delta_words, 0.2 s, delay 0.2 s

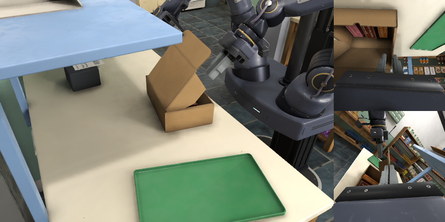R 45 327 891, 28 -1 -96, -64 -74 -18, 2. L 124 369 710, -67 72 -18, 23 -3 -97, 17. Base. Camera 542, -1 58 82, 100 1 0

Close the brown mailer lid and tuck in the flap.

R right 15 down 28 away 4 tipnear 9 cw 1 tipleft 33 close 2 L right 30 up 47 away 34 tipnear 17 cw 25 tipright 9 open 54 B500500500
